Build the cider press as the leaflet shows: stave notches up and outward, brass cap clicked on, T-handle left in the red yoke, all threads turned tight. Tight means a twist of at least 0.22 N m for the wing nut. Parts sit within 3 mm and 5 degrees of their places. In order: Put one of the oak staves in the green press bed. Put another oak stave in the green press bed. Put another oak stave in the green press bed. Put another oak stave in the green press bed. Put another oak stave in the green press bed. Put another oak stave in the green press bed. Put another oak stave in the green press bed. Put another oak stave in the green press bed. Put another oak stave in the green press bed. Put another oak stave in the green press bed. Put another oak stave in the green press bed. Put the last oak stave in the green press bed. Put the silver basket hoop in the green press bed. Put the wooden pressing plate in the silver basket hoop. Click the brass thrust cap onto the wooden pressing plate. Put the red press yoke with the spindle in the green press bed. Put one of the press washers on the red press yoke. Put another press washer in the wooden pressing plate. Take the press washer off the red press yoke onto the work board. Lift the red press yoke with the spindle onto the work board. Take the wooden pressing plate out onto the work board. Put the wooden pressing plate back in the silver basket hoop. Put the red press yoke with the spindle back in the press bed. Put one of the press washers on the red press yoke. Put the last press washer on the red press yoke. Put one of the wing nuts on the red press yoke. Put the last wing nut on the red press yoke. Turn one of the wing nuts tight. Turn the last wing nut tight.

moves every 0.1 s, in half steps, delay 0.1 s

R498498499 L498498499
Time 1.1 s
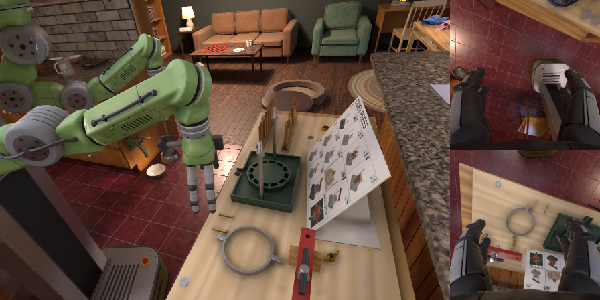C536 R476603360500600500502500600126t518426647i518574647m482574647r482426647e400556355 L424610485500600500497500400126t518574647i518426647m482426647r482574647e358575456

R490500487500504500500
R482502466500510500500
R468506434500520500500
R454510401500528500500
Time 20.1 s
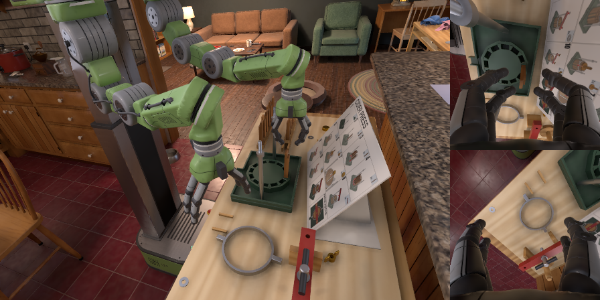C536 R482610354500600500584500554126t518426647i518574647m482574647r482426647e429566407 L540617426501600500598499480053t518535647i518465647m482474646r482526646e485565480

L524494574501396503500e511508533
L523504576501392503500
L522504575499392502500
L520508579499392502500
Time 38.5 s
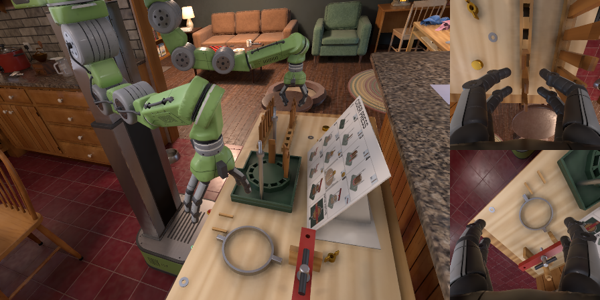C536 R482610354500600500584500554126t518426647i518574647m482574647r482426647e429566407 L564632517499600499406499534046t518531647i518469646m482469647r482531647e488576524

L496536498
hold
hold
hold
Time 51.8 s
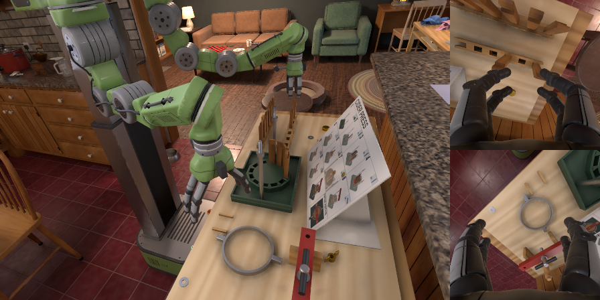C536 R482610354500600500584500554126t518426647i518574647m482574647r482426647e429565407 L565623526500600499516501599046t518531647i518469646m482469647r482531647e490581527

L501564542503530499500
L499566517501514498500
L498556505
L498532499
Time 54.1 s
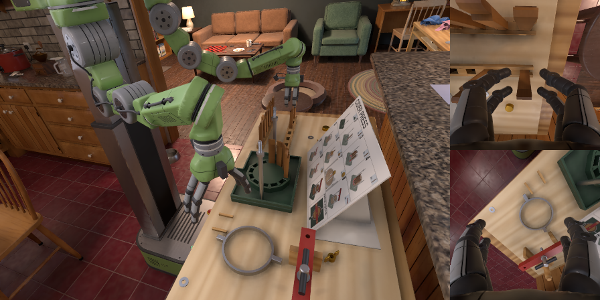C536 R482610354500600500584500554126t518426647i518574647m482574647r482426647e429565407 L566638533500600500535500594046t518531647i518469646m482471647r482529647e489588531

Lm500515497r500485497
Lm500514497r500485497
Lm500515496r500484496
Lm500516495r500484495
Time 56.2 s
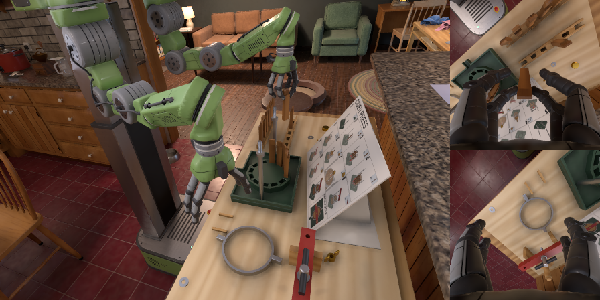C536 R482610354500600500584500554126t518426647i518574647m482574647r482426647e429565407 L544600475500600501585500552046t518531647i518469646m482482648r482517648e479567509

L482456367498544499500
L468470370498548499500
L453484372498552499500
L438504377498554499500
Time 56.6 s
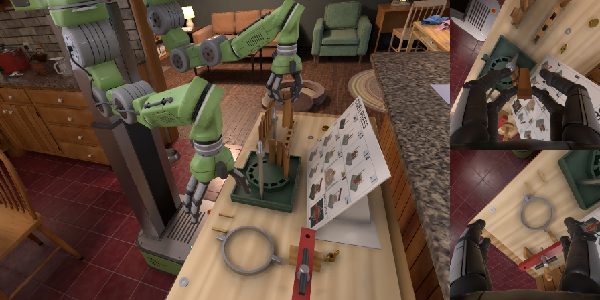C536 R482610354500600500584500554126t518426647i518574647m482574647r482426647e429565407 L539593448500600501597500522046t518531647i518469646m482482648r482517648e482558494

L428514381496556498500
L425524386496556498500
L429526394498554499500
L442522418497544501500
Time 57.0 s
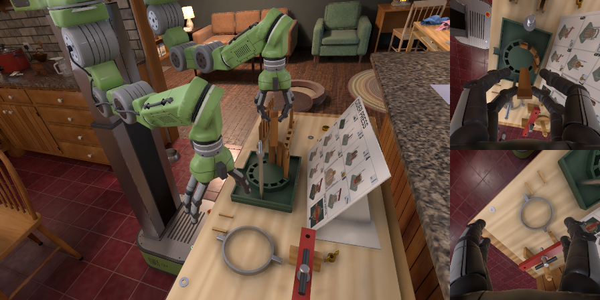C536 R482610354500600500584500554126t518426647i518574647m482574647r482426647e429565407 L525596424500600501599500484046t518531647i518469646m482482648r482517648e478560480

L459516445497530501500
L479508473498516499500
L492502494498506499500
hold
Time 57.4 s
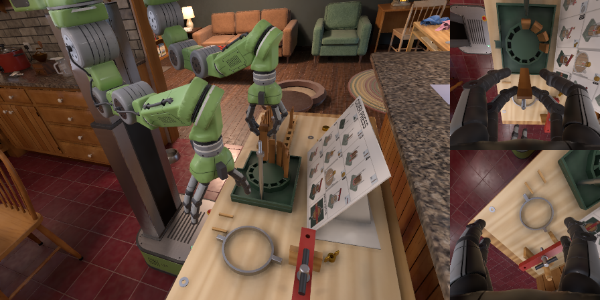C536 R482610354500600500584500554126t518426647i518574647m482574647r482426647e429565407 L518599413500600501594500465046t518531647i518469646m482482648r482517648e475561472

hold
hold
hold
L498498504
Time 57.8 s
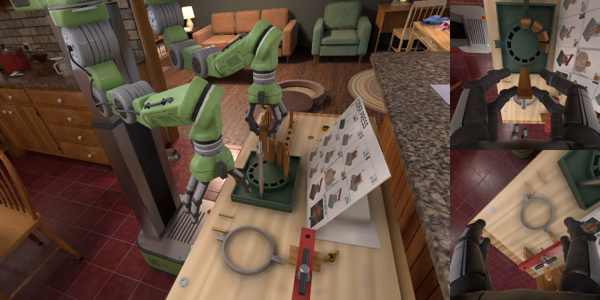C536 R482610354500600500584500554126t518426647i518574647m482574647r482426647e429565407 L518600413500600500594500465046t518531647i518469646m482482648r482517648e475562473

Le494460513
Le493458512
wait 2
L498524504
L498552504498500499500e498532505
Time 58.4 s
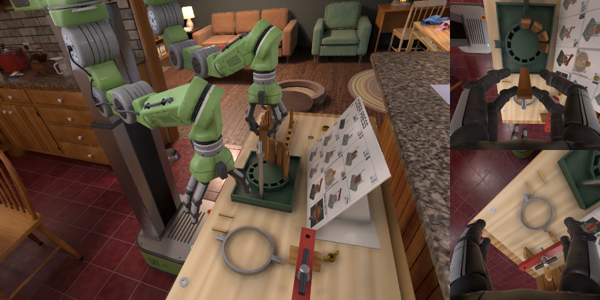C536 R482610354500600500584500554126t518426647i518574647m482574647r482426647e429565407 L518599413500600500594500465046t518531647i518469646m482482648r482517648e475562473

L498582504
L498596504
L498596504
L498582504
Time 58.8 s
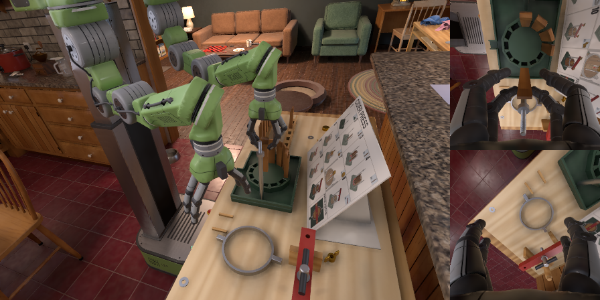C536 R482610354500600500584500554126t518426647i518574647m482574647r482426647e429565407 L518614413500600500594500465046t518531647i518469646m482482648r482517648e474570474

L499562502
L498546504
L497536503
L498532504
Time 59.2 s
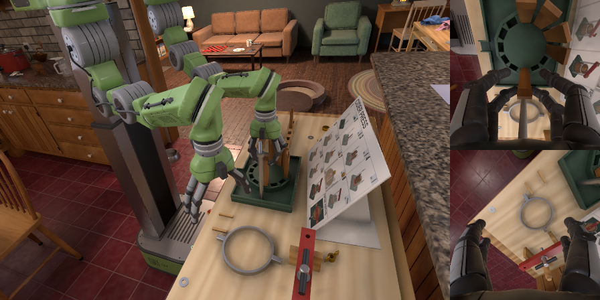C536 R482610354500600500584500554126t518426647i518574647m482574647r482426647e429565407 L518629413500600500594500465046t518531647i518469646m482482648r482517648e473577476

L499518502
L499506502
L498500504
hold
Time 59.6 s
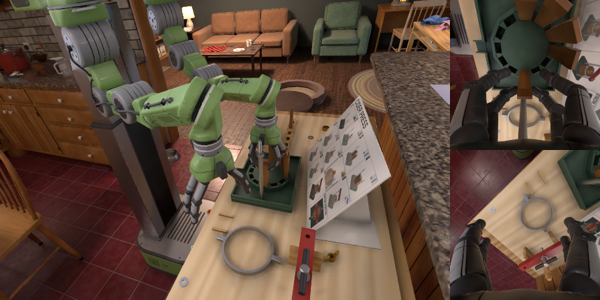C536 R482610354500600500584500554126t518426647i518574647m482574647r482426647e429565407 L518633413500600500594500465046t518531647i518469646m482482648r482517648e473578476

Lm500512496r500488496
Lm500504499r500496499
L498498504t500501500i500499500m500499500r500501500
Lt500502500i500498500m500499500r500501500
L498492504t500503500i500497500m500499500r500502500
L498476504t500503500i500497500m500498500r500502500
L498454504t500503500i500497500m500497500r500503500
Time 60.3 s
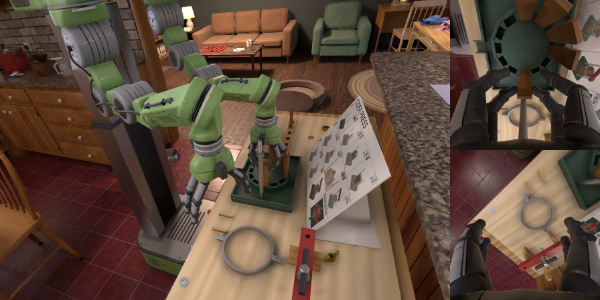C536 R482610354500600500584500554126t518426647i518574647m482574647r482426647e429565407 L518633413500600500594500465049t518533647i518467646m482480648r482519648e473578476

L499434508t500501500i500499500
L503420519t500498500i500501500m500494499r500506499
L515420546500498500500t500496500i500503500m500491499r500509499
L525430577502496501500i500504500r500509499
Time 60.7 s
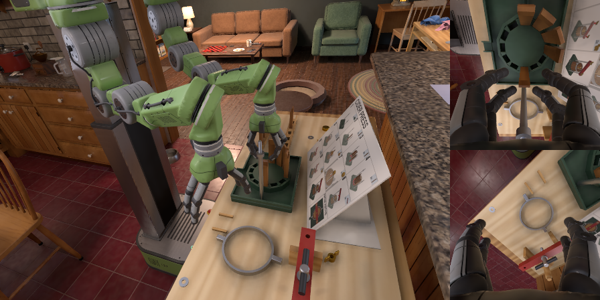C536 R482610354500600500584500554126t518426647i518574647m482574647r482426647e429565407 L518621415501600499594499465053t518535647i518465646m482477648r482523648e473575476

L534442602502494501500i500503500
L539450615502494501500t500499500
L540462623502494501500r500501500
L538472626501494503500
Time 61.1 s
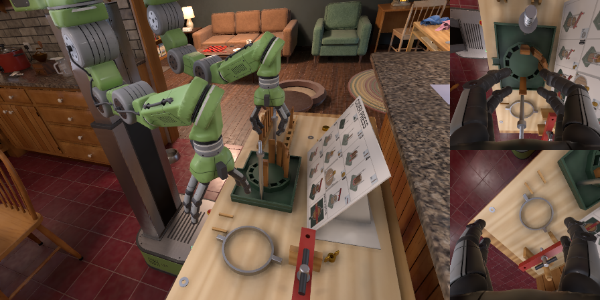C536 R482610354500600500584500554126t518426647i518574647m482574647r482426647e429565407 L525608432501600499595498469046t518531647i518469646m482469647r482531647e475572486

L533490628
L528506630502498501500
L513524630
L497536630504504502500
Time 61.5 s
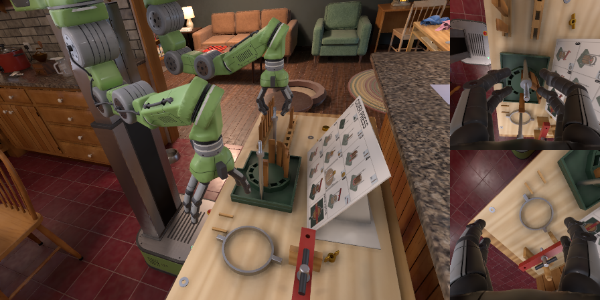C536 R482610354500600500584500554126t518426647i518574647m482574647r482426647e429565407 L533606457501600499596499471046t518531647i518469646m482469647r482531647e474572501

L486548627504506502500
L481554623502506501500
L478564615502506501500
L480572605502506501500
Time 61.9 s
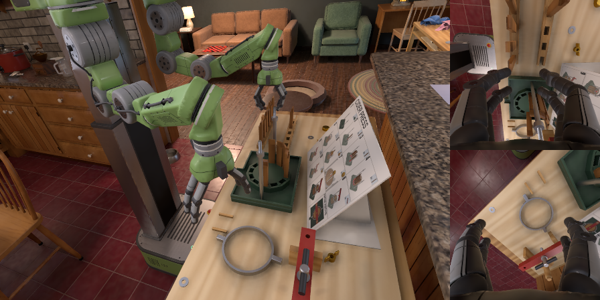C536 R482610354500600500584500554126t518426647i518574647m482574647r482426647e429565407 L531614483501600499595499468046t518531647i518469646m482469647r482531647e466581514

L484578576502504501500
L490578548
L495572522
L497560507
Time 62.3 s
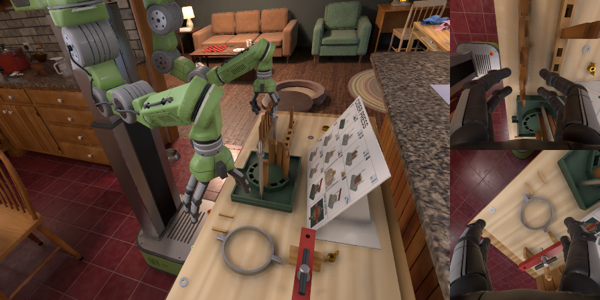C536 R482610354500600500584500554126t518426647i518574647m482574647r482426647e429565407 L528630499500600499594499466046t518531647i518469646m482469647r482531647e459594521

L497534501
L497512501
hold
hold
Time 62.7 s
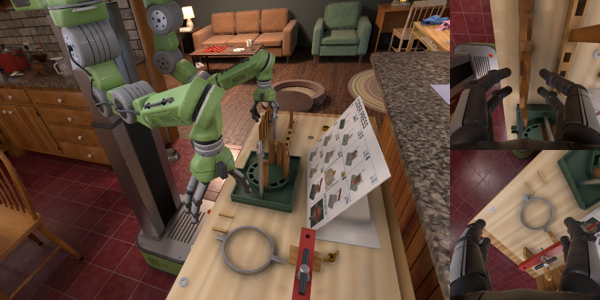C536 R482610354500600500584500554126t518426647i518574647m482574647r482426647e429565407 L528638499500600500594500466046t518531647i518469646m482469647r482531647e458599522

Lm500508500r500492500
Lm500514499r500486499
Lm500514499r500486499
Lm500514498r500486498
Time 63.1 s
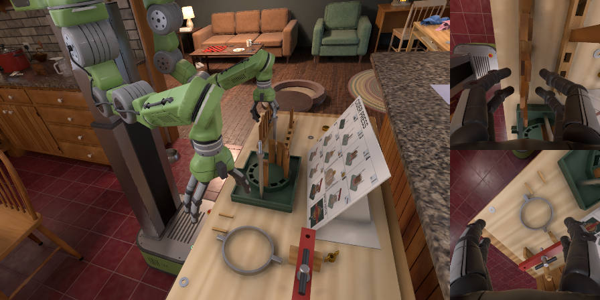C536 R482610354500600500584500554126t518426647i518574647m482574647r482426647e429565407 L528638499500600500594500466046t518531647i518469646m482475647r482525647e458599522

Lm500514498r500487498
Lm500513497r500487497
Lm500514496r500486496
Lm500515495r500486495
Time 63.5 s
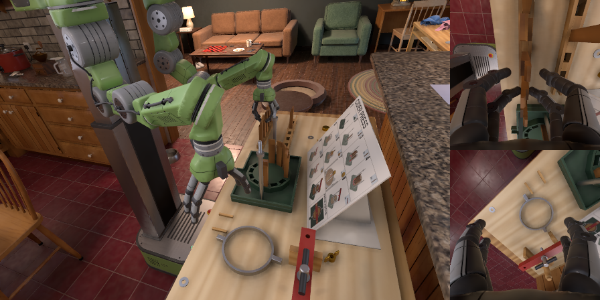C536 R482610354500600500584500554126t518426647i518574647m482574647r482426647e429565407 L528638499500600500594500466046t518531647i518469646m482487646r482513646e458599522

hold
L499500502r500486495
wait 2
L499474502
L500446500500502500500
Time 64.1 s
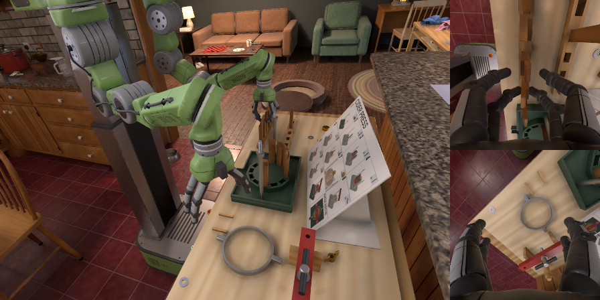C536 R482610354500600500584500554126t518426647i518574647m482574647r482426647e429565407 L528638499500600500594500466046t518531647i518469646m482488647r482513647e458599522

L512418488
L524408471500506500500
L538404443500512500500
L545410417500516500500
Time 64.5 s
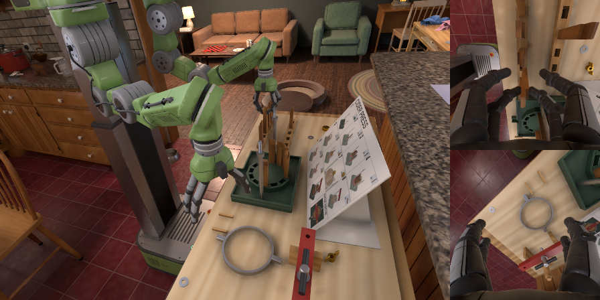C536 R482610354500600500584500554126t518426647i518574647m482574647r482426647e429565407 L531624497501600500593499464046t518531647i518469646m482488647r482513647e462589520

L548420396500518500500
L542428385500520500500
L535436380498520499500
L529438375498522499500
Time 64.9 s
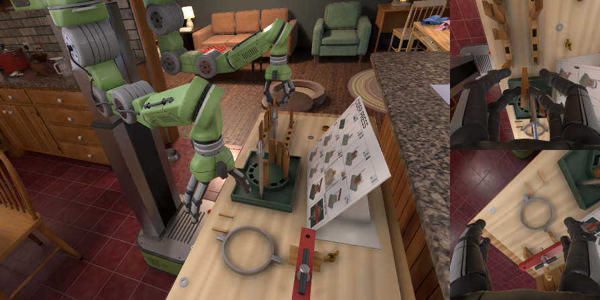C536 R482610354500600500584500554126t518426647i518574647m482574647r482426647e429565407 L540608477500600501588501452046t518531647i518469646m482488647r482513647e476573509

L518446370499522497500
L504454366499522497500
L485468365496524498500
L473480363496524498500
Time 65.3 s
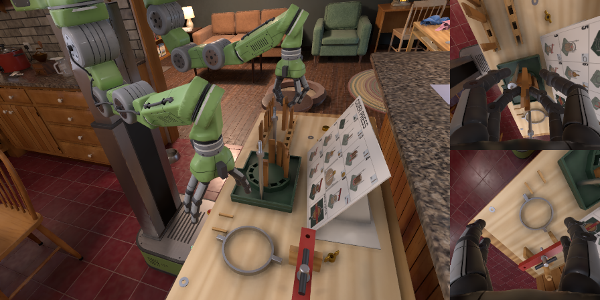C536 R482610354500600500584500554126t518426647i518574647m482574647r482426647e429565407 L544597451500600502580501440046t518531647i518469646m482488647r482513647e485560493

L464496368496524498500
L463508376497522497500
L471522406497518497500
L481530439496514498500
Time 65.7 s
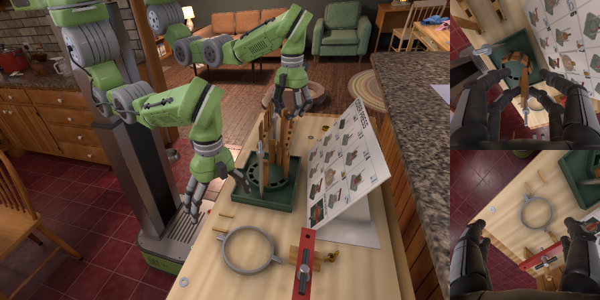C536 R482610354500600500584500554126t518426647i518574647m482574647r482426647e429565407 L538595423499600501569501427046t518531647i518469646m482488647r482513647e486554476

L490524474
L496510494498504499500
hold
L498500504498500499500
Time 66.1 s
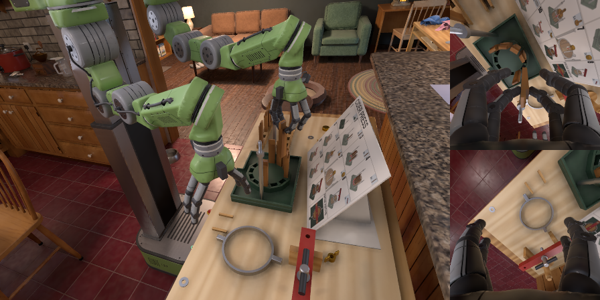C536 R482610354500600500584500554126t518426647i518574647m482574647r482426647e429565407 L535599415500600501564501423046t518531647i518469646m482488647r482513647e485554471

L498502504
L500524504496500498500
L504552506
L506582507
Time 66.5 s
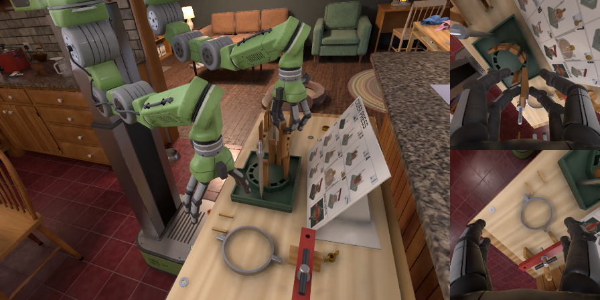C536 R482610354500600500584500554126t518426647i518574647m482574647r482426647e429565407 L536601415500600500563499423046t518531647i518469646m482488647r482513647e485556472

L504596506
L502596505
L498582504
L499562502
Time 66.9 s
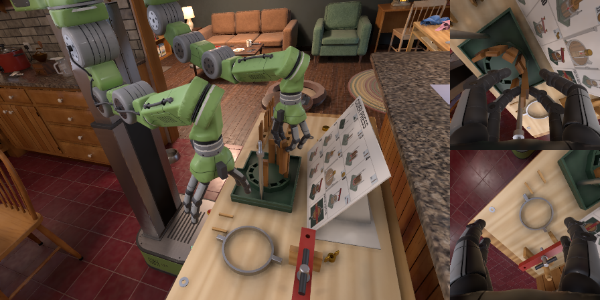C536 R482610354500600500584500554126t518426647i518574647m482574647r482426647e429565407 L537619415500600500563500423046t518531647i518469646m482488647r482513647e485564473

L497546503499498497500
L498534504
L498532504
L499520502
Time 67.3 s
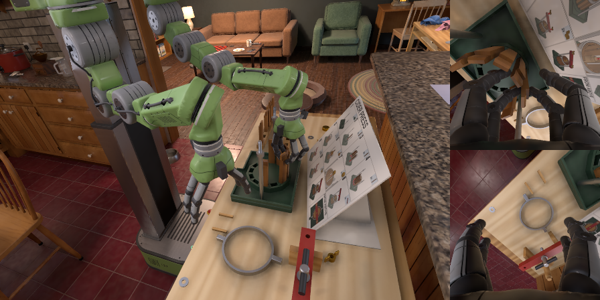C536 R482610354500600500584500554126t518426647i518574647m482574647r482426647e429565407 L537631415501600500564499423046t518531647i518469646m482488647r482513647e484567473

L498506504
hold
hold
Lm500511496r500489496
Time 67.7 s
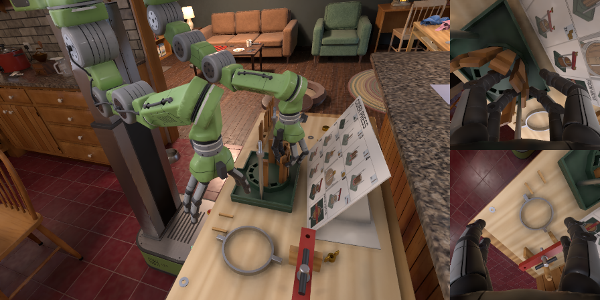C536 R482610354500600500584500554126t518426647i518574647m482574647r482426647e429565407 L537633415501600499564499423046t518531647i518469646m482488647r482513647e485567473

L498500504m500504499r500496499
L498498504t500501500i500499500m500499500r500501500
L496494505t500502500i500498500m500499500r500501500
L496474505t500503500i500497500m500499500r500502500
L498446505t500503500i500497500m500498500r500502500
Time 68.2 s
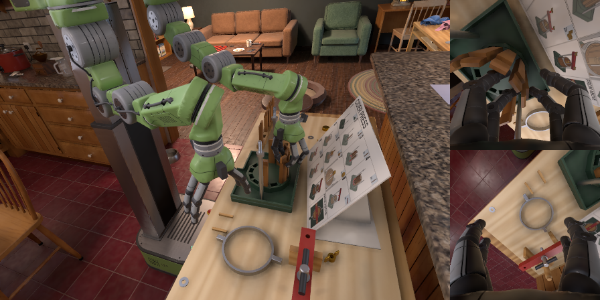C536 R482610354500600500584500554126t518426647i518574647m482574647r482426647e429565407 L537632415501600499564499423048t518532647i518468646m482486647r482515647e485567473

L500412515t500504500i500495500m500494499r500506499
L502392531500498500500t500502500i500497500m500489499r500511499
L503386558502494501500t500499500i500500501m500485500r500515500
L507388584504492502500t500497500i500503500r500511500
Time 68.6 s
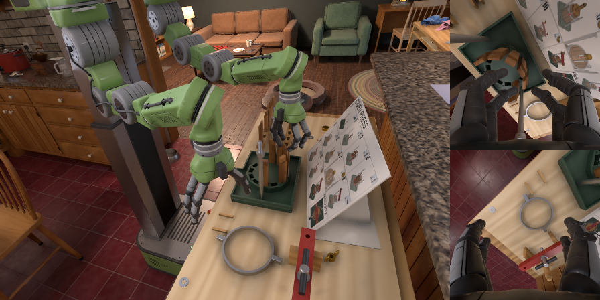C536 R482610354500600500584500554126t518426647i518574647m482574647r482426647e429565407 L537615418502600499565498424056t518536647i518464646m482478647r482522647e484566475

L506400605504490500500t500496500i500504500m500493500
L505414618505488498500t500497500i500504500
L500442624507486499500t500498500
L496470629507484499500
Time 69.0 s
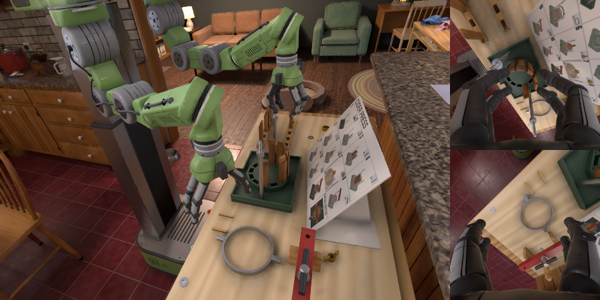C536 R482610354500600500584500554126t518426647i518574647m482574647r482426647e429565407 L539596439504600500570497429047t518532647i518468647m482469647r482531647e483563485

L492506632507482499500
L491536636507482499500
L493556635506482501500
L496564634506480501500
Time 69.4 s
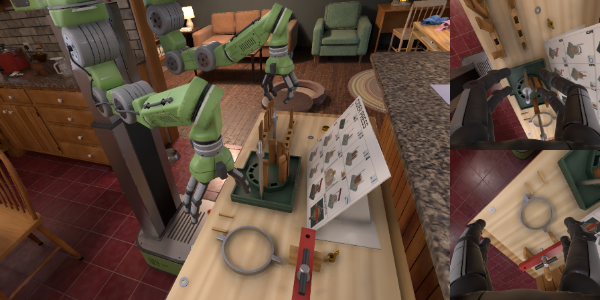C536 R482610354500600500584500554126t518426647i518574647m482574647r482426647e429565407 L538598465506600504578498438046t518531647i518469647m482469647r482531647e476564501

L495566631507478499500
L495566631509478500500
L494562633509480500500
L496558634507480499500
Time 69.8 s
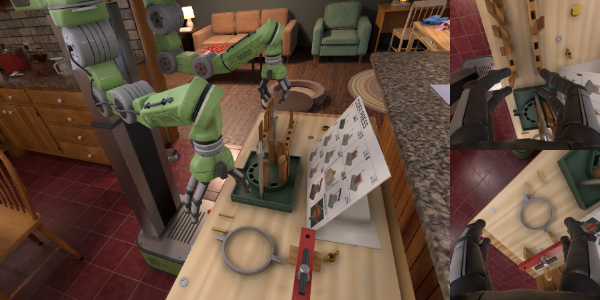C536 R482610354500600500584500554126t518426647i518574647m482574647r482426647e429565407 L538611492506599509587499450046t518531647i518469647m482469647r482531647e469576514

L494558633505478498500
L495560625504480500500
L496566594504486500500
L498574560503492499500
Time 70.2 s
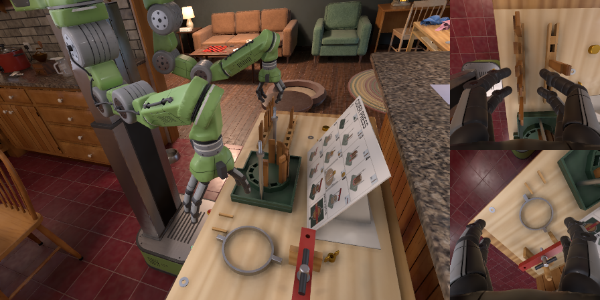C536 R482610354500600500584500554126t518426647i518574647m482574647r482426647e429565407 L537623517505599512593500462046t518531647i518469647m482469647r482531647e464587523

L496574529503496499500
L498564510
L497538501
hold
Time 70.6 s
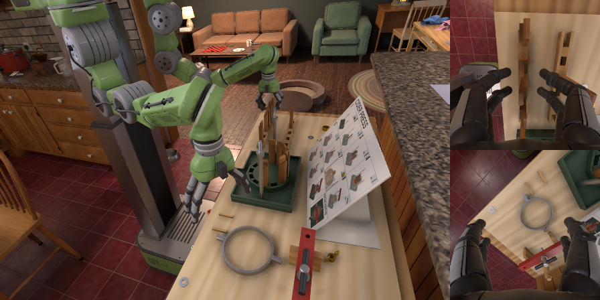C536 R482610354500600500584500554126t518426647i518574647m482574647r482426647e429565407 L537637523505599513594500465046t518531647i518469647m482469647r482531647e461596526

hold
hold
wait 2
L500500500
Le496454500
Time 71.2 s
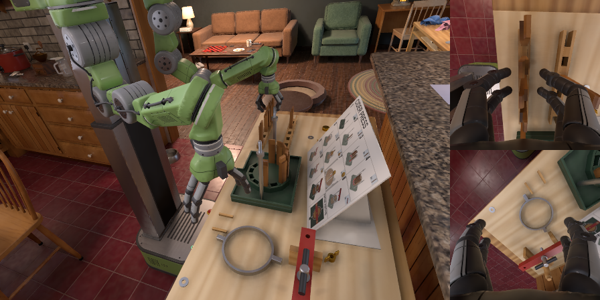C536 R482610354500600500584500554126t518426647i518574647m482574647r482426647e429565407 L537638523505599513594500465046t518531647i518469647m482469647r482531647e461597526

L498498499
L498498499
hold
Lm500508500r500490500
